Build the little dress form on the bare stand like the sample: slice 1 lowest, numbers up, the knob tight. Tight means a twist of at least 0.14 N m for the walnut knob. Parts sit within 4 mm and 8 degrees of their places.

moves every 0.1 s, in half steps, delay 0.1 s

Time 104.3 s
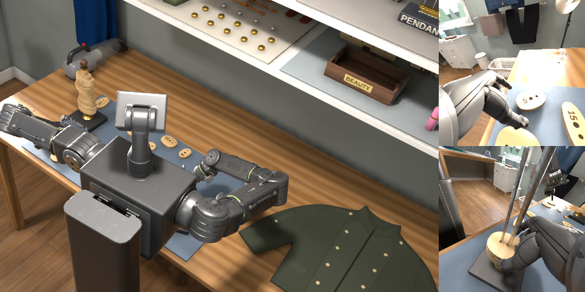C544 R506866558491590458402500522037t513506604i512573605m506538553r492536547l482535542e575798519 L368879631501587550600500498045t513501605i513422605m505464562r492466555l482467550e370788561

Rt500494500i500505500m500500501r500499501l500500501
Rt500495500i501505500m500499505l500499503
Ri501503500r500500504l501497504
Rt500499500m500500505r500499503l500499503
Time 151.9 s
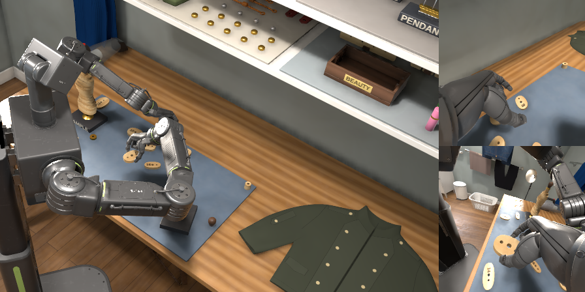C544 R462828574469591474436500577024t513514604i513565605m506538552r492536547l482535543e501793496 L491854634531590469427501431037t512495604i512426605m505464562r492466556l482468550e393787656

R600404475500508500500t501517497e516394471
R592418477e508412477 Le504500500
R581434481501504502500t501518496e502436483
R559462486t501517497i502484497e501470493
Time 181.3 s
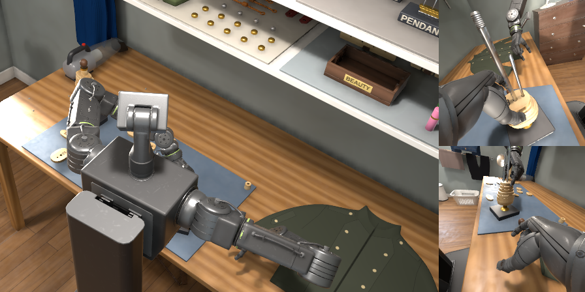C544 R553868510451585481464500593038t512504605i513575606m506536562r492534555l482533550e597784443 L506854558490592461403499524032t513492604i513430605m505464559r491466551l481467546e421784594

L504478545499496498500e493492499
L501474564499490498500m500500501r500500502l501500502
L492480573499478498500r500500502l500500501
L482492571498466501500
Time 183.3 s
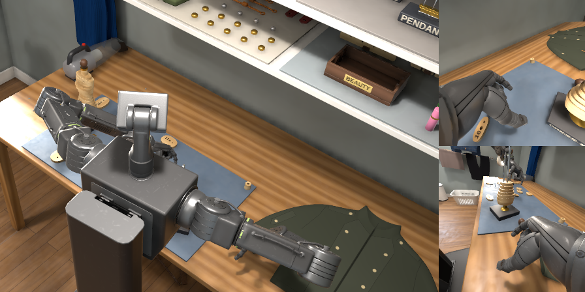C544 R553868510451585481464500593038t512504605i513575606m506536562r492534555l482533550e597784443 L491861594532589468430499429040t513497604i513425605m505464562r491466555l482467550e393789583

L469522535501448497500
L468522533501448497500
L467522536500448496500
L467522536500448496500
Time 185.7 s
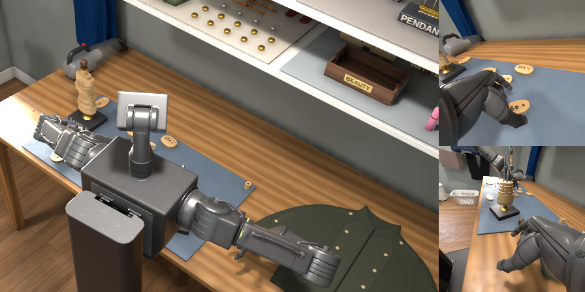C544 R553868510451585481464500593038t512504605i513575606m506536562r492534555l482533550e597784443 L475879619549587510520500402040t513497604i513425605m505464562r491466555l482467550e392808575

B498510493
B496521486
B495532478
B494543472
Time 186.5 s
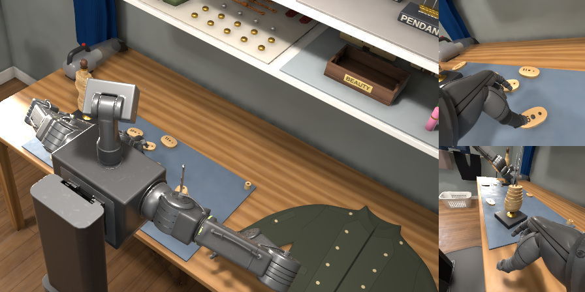C544 R530868510449585488476499597038t512504605i513575606m506536562r492534555l482533550e569784438 L467879628550587503507500400040t513497604i513425605m505464562r491466555l482467550e381808592

L500500500 B491568454
B491567455
B491563458
B491558461
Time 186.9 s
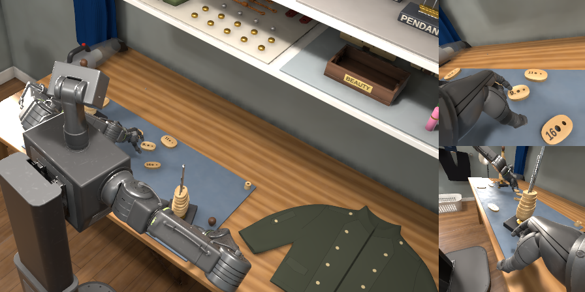C544 R508868513447585495489500599038t512504605i513575606m506536562r492534555l482533550e537784436 L461879638550587497494500400040t513497604i513425605m505464562r491466555l482467550e371808614

B492551466
B493542472
B495532479
B497521486
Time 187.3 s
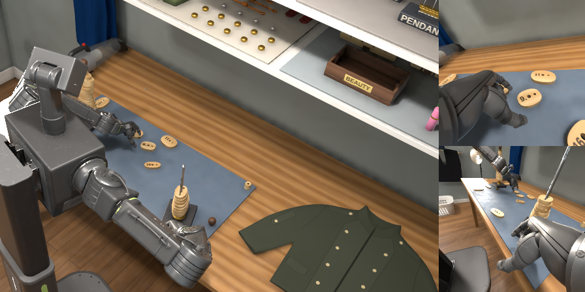C544 R492868517447585499499500600038t512504605i513575606m506536562r492534555l482533550e512784437 L456879646549587492484500401040t513497604i513425605m505464562r491466555l482467550e365808631

B499510493
hold
hold
R498500496
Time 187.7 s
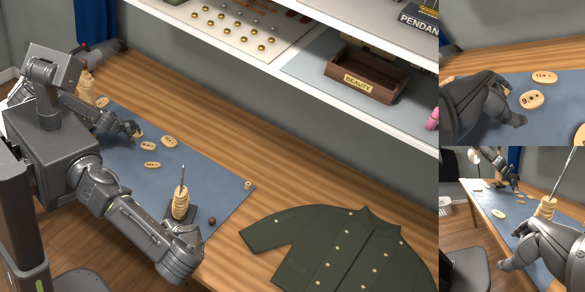C544 R489868517447585501500500600038t512504605i513575606m506536562r492534555l482533550e506784438 L457879647549587491482500402040t513497604i513425605m505464562r491466555l482467550e364808635

hold
hold
hold
hold
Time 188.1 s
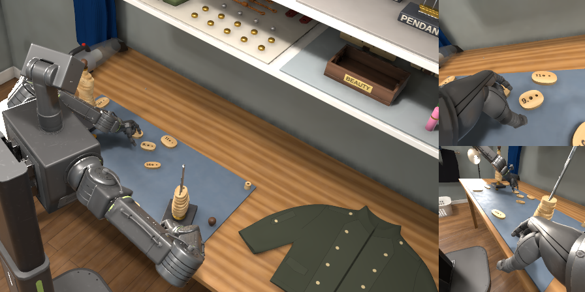C544 R489868517447585501500500600038t512504605i513575606m506536562r492534555l482533550e506784438 L456879647549587491483500402040t513497604i513425605m505464562r491466555l482467550e363808635

hold
L506502499
L516508500
L531516503
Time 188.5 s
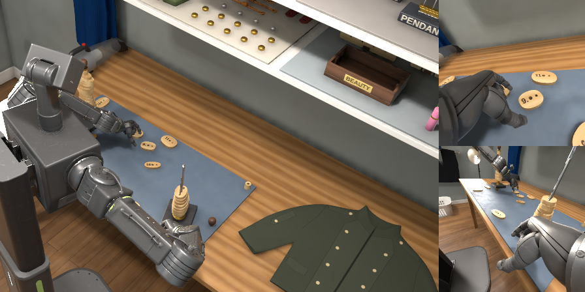C544 R489868517447585501500500600038t512504605i513575606m506536562r492534555l482533550e506784438 L457880647549587491482500402040t513497604i513425605m505464562r491466555l482467550e364808635

L546524505500498500500
L551532506
L548538504
L533540502
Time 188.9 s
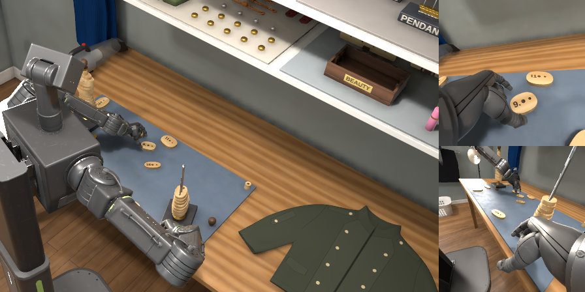C544 R489868517447585501500500600038t512504605i513575606m506536562r492534555l482533550e506784438 L464884648549587491483500401040t513497604i513425605m505464562r491466555l482467550e369812635

L519540501
L507532501
L502524499
hold
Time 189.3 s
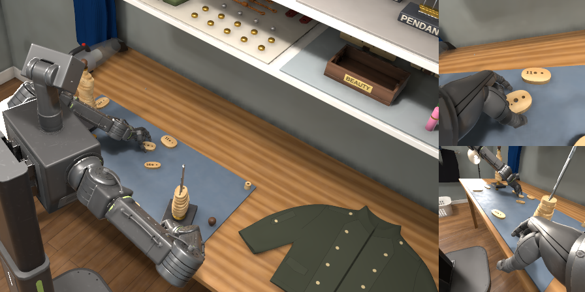C544 R489868517447585501500500600038t512504605i513575606m506536562r492534555l482533550e506784438 L467890648549587491483500401040t513497604i513425605m505464562r491466555l482467550e375817633

hold
hold
Lt500497500i500503500
L498502501t500492500i500508500
Lt500495500i500504500
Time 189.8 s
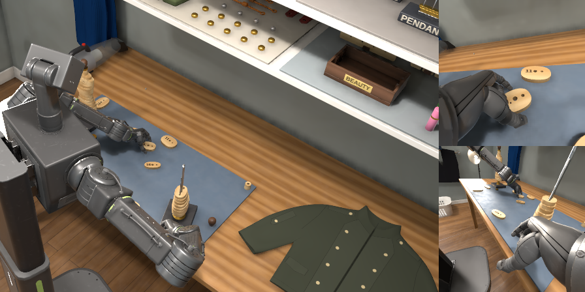C544 R489868517447585501500500600038t512504605i513575606m506536562r492534555l482533550e506784438 L467891648549587491483500401039t513497604i513425605m505464562r491466555l482467550e375818632

Lt500490500i500509500m500500499l501500499
Lt500482498i501518498m500500497r500500498l501500498
Lt500476497i501524497
Lt500478496i501521496m500500497r500500498l501500498
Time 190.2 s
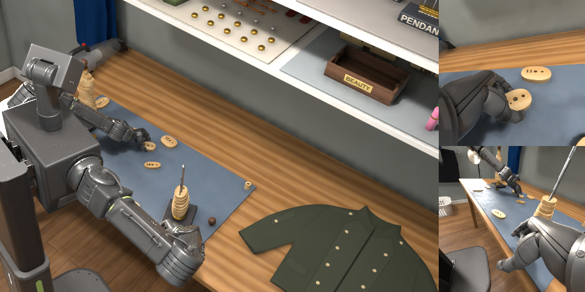C544 R489868517447585501500500600038t512504605i513575606m506536562r492534555l482533550e506784438 L467891648549587492483500401026t514488604i513434605m505464560r491466554l482467549e375818632

Lt501477495i502523495m500500497r500500498l501500498
Lt501477495r500500498
Li503524494m500500497r500500498l500500498
Lr500500498l500500498
hold
Lt500478495i501523495m500500498r500500498l500500498
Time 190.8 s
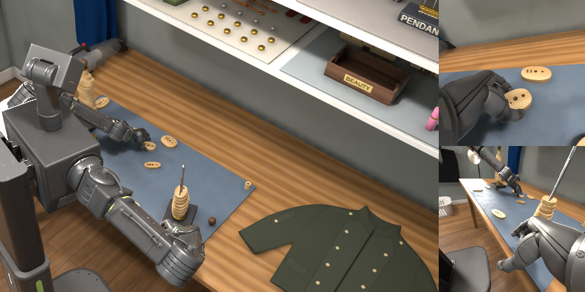C544 R489868517447585501500500600038t512504605i513575606m506536562r492534555l482533550e506784438 L467891648549587492483500401025t514487605i514434605m505464555r492466550l482467545e375818632

L499498498
L499486498
L498470496t501480495i502522495m500499499r500499499l500499499e495482512
L506444485502508499500t501483497i502518497m500499499r500499499e491472516
L513424470502516499500t500492499i501510499m500499499r500499499e491462521
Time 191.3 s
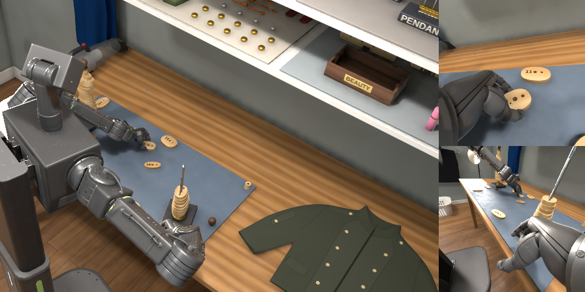C544 R489868517447585501500500600038t512504605i513575606m506536562r492534555l482533550e506784438 L467889648549587492483500401025t513487604i513434605m505463554r492466548l482467544e375817632

L524410448500528500500t500493499i500508499r500499499l500499500
L534404433500538500500t500492499i500510499
L538404424500546500500t501487498i501513498
L541408421500550500500t501483497i502517497
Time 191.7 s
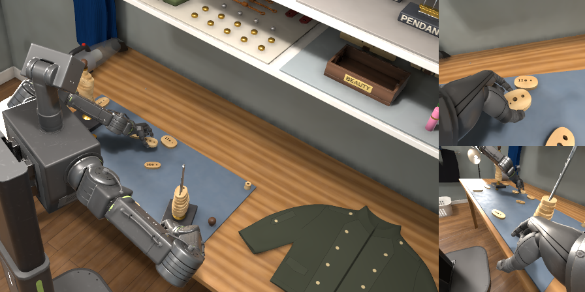C544 R489868517447585501500500600038t512504605i513575606m506536562r492534555l482533550e506784438 L470877642548587487472500404027t513488604i512434605m505462553r492465547l482465543e374811636

L539414422499552498500t501481496i502519496
L538418424497552499500t501479496i502521496e519456522
L538422427497552499500t502476495i503523495e525454521
L536424428498552501500t501477495r500499499
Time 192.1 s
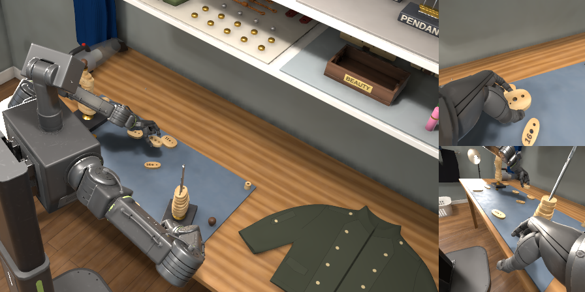C544 R489868517447585501500500600038t512504605i513575606m506536562r492534555l482533550e506784438 L477864630543587475448501414026t513487604i512434605m505462553r492464547l482465543e375805639

L537426430500552500500t501478495i503522495
L537428430500552500500t501480496i502520496
L537428430499552498500i502519496l500500499
L535428431499550498500t501481496
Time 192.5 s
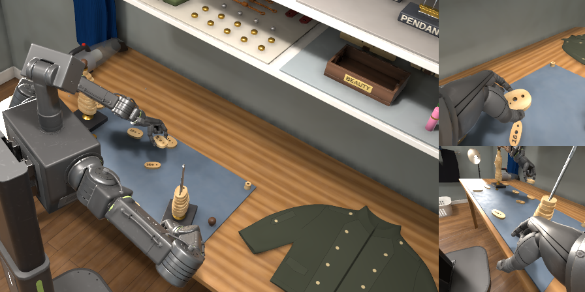C544 R489868517447585501500500600038t512504605i513575606m506536562r492534555l482533550e506784438 L482852618534587464427500432026t513487604i512434605m505462553r492464547l482465543e380798641

L535430431499550498500t501482497i502518497
L535430431500550500500e555444509
L537428430500552500500t501483497i502517497
L539428429500552500500
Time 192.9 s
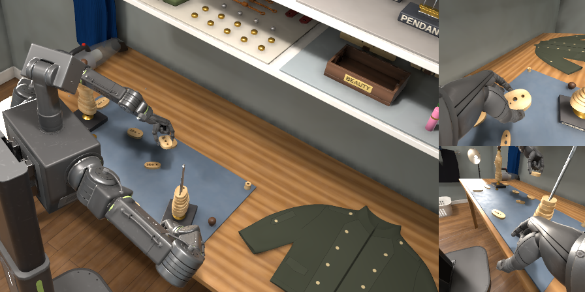C544 R489868517447585501500500600038t512504605i513575606m506536562r492534555l482533550e506784438 L488842607523587456411500454026t513487604i513434605m505462553r492464546l481465542e387792643

L539426429500550500500
L539426426500550500500t501482496i501519496
L540424423500550500500t501484497i501517497
L542422418498550501500t501485498i501515498
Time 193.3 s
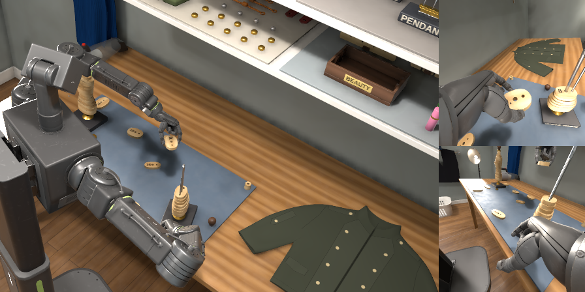C544 R489868517447585501500500600038t512504605i513575606m506536562r492534555l482533550e506784438 L493831596510587452402500479026t513487604i513434605m505462553r492464546l481465542e397783643

L542418415497550499500t501487498i501513498
L542420413497548499500t501491499i501509499
L539424417499542498500
L535438426499534498500r499500501l500500501
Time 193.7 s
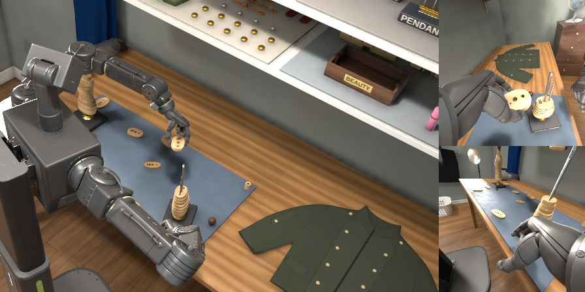C544 R489868517447585501500500600038t512504605i513575606m506536562r492534555l482533550e506784438 L500819583497587451400499506026t513487604i512434605m505462553r492464546l481465542e410779639

L524460444500524500500t500488498i501512498e557484471
L516482462t501486498i502515498
Lt501483497i502517497
L501500490499502498500t501481496i502519496
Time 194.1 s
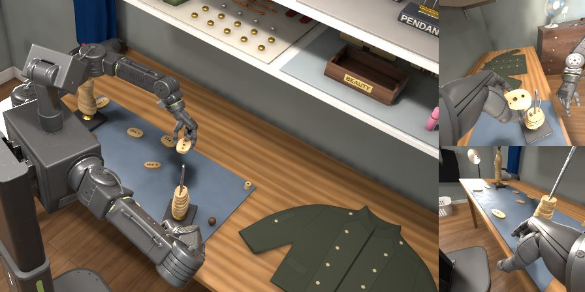C544 R489868517447585501500500600038t512504605i513575606m506536562r492534555l482533550e506785438 L505811573489587452402499521026t513488604i513434605m505462553r491464547l481465543e420777634

Lt502478495i502521495
Lt502481496i502519496r500500499l501500499
Lt501489498i501511498
Lt500490499i501510499
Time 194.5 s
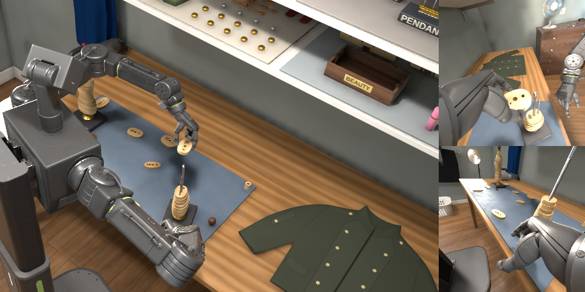C544 R489868517447585501500499600038t512504605i513575606m506536562r492534555l482533550e506785438 L505812572489587452402500522026t514487604i513434605m505462553r491464547l481465543e421777633

Lt500490499
Lt500488499i501512499
L494498501t501485498i501515498
Lt501483497i501517497
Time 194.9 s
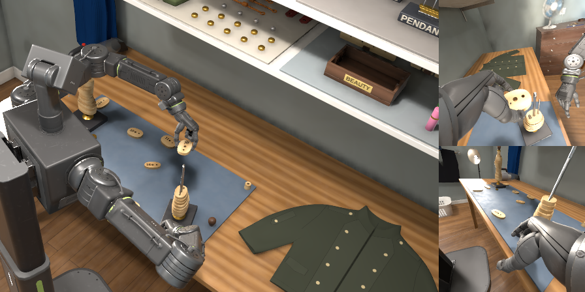C544 R489868517447585501500499600038t512504605i513575606m506536562r492534555l482533550e506785438 L505812572489587452402500522026t513488605i513434606m505462553r491464547l482465542e421777633

Lt501486498i501514498
Lt500490499i501510499
hold
Lt500491499i501509499
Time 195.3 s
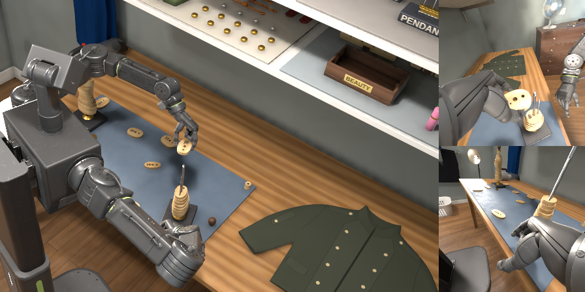C544 R489868517447585501500499600038t512504605i513575606m506536562r492534555l482533550e506785438 L505812572489587452402500522027t513488605i512434606m505462553r491464547l482465542e420777634

hold
Li501510499
Lt500490499
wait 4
L497500490
L497500479
L498500455498500501500
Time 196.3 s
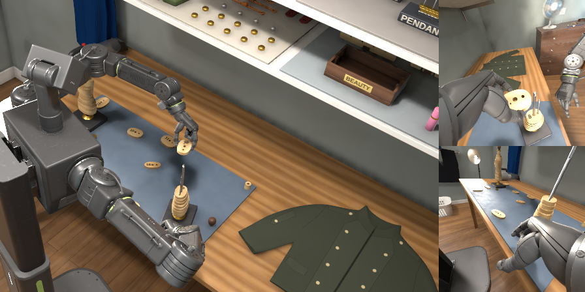C544 R489868517447585501500499600038t512504605i513575606m506536562r492534555l482533550e506785438 L505812572489587452402500522027t513488605i512434606m505462553r491464547l482465542e420777634

L500500438496502500500
L500506429
L500512434496502500500
L499518453
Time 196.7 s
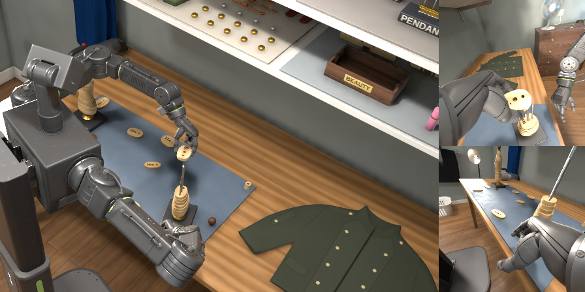C544 R489868517447585501500499600038t512504605i513575606m506536562r492534555l482533550e506785438 L505812564488586450403500523027t513488605i512434606m505462553r491464547l482465542e424777631

L496520472
L497516490
hold
hold
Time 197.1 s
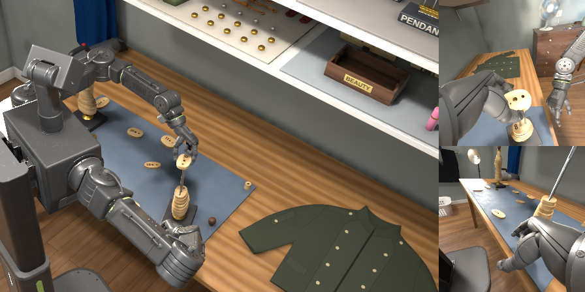C544 R489868517447585501500499600038t512504605i513575606m506536562r492534555l482533550e506785438 L506815558488585449403500523027t513488605i512434606m505462553r491464547l482465542e426778629

hold
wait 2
L497502499
L496504497499498498500
L496508497
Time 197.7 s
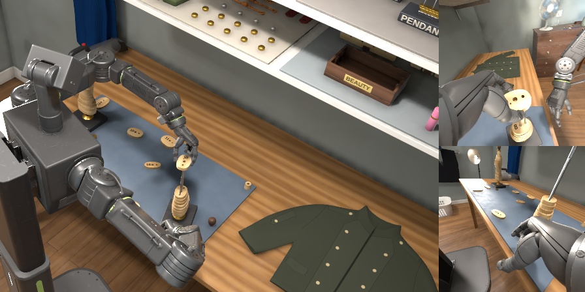C544 R489868517447585501500499600038t512504605i513575606m506536562r492534555l482533550e506785438 L506816558488585449403500523027t513488605i512434606m505462553r491464547l482465542e426778629

L495510498
L496512500
L496512502
L498514501
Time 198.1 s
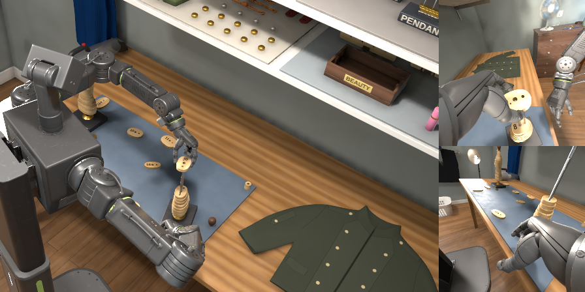C544 R489868517447585501500499600038t512504605i513575606m506536562r492534555l482533550e506785438 L505817558489585449403501522027t513488605i512434606m505462553r491464547l482465542e426779629

L498514501
L497514499
L497514499
hold
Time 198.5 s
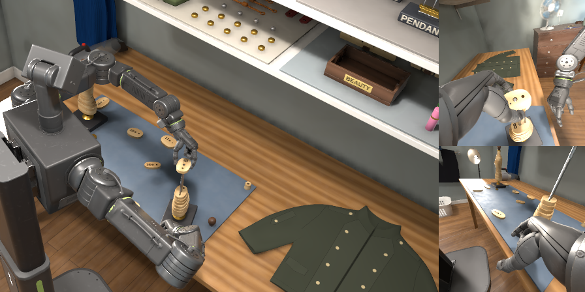C544 R489868517447585501500499600038t512504605i513575606m506536562r492534555l482533550e506785438 L506820558489585449403501522027t513488605i512434606m505462553r491464547l482465542e426781629

Lt501490499
hold
hold
L496508500
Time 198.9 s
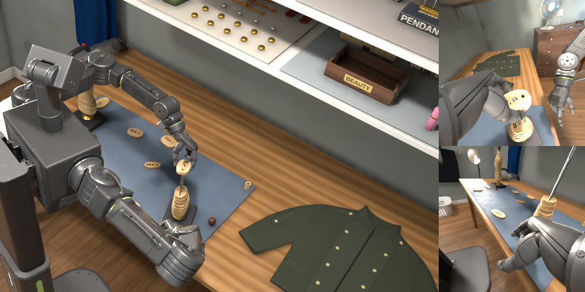C544 R489868517447585501500499600038t512504605i513575606m506536562r492534555l482533550e506785438 L506821558489585449402501522027t513488605i512434606m505462553r491464547l482465542e426781629

L494518501500498500500e498500501
L494528501e501510497
L496534500e501514497
L496538500e501518497
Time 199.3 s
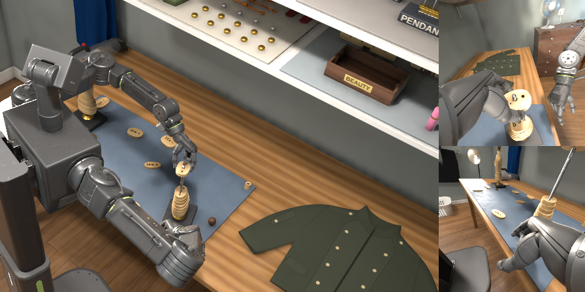C544 R489868517447585501500499600038t512504605i513575606m506536562r492534555l482533550e506785438 L505824558489585449402501522027t513488605i512434606m505462553r491464547l482465542e426782629

L496540500
L497544499
L497550499
L497564499
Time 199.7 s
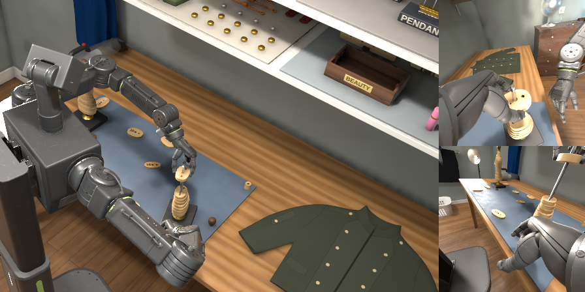C544 R489868517447585501500500600038t512504605i513575606m506536562r492534555l482533550e506785438 L505830558489585449402501521027t513488605i512434606m505462553r491464547l482465542e426785629

L496574502
L496578502
L496574502
L496562500
